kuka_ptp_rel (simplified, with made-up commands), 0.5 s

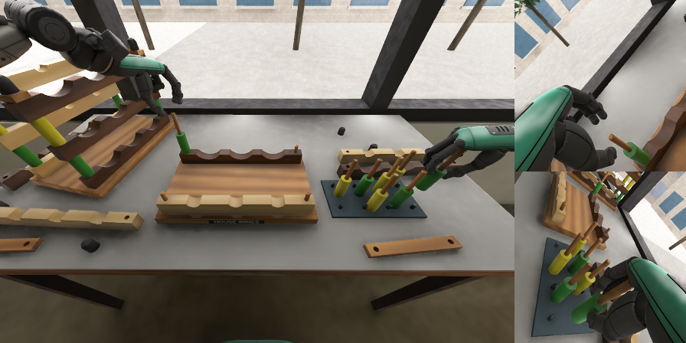R joints 116 87 -101 84 136 -73 -74, 501 -428 882, 9 16 -98, 43 88 18, 19, tips 15 29 124, 24 63 125, 6 62 125, -9 41 57, -21 41 52. L joints 104 60 -73 96 83 -59 12, 643 221 977, 16 -10 -98, -88 43 -19, 40, tips 15 -19 124, 23 -74 125, 6 -75 126, -10 -41 66, -22 -39 59. Torso joints 146. Base. Head 0 30. Camera 202 0 1185, 70 0 -71, 0 -100 0

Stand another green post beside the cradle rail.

R: PTP_REL {A1 4.62, A2 -7.51, A3 7.97, A4 1.37, A5 -3.60, A6 -3.18, A7 15.54}
R: GRIP(4.2)
R: SET_index({index_x -0.8, index_y -1.1, index_z 0.0})
R: SET_middle({middle_x -0.2, middle_y -0.1, middle_z 0.9})
R: SET_ring({ring_x -0.9, ring_y 0.7, ring_z -0.7})
L: PTP_REL {A1 -0.03, A2 -0.09, A3 -0.03, A4 -0.07, A5 -0.05, A6 0.02, A7 0.02}
L: GRIP(39.9)
